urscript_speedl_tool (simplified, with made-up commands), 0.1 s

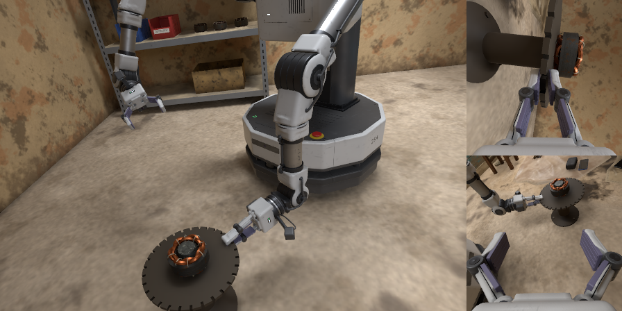R -305 306 798, 46 40 -79, -88 25 -40, 96. L -79 541 497, -82 19 -54, -16 -98 -11, 11. Camera 727, -7 51 86, 99 13 0

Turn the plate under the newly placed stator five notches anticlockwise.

right: speedl(in_tool([-0.002, 0.000, -0.004, 0.00, 0.00, 0.00]), a=5)
right: rq_move(0)
left: speedl(in_tool([-0.080, 0.001, 0.001, 0.01, 0.70, -0.14]), a=5)
left: rq_move(235)
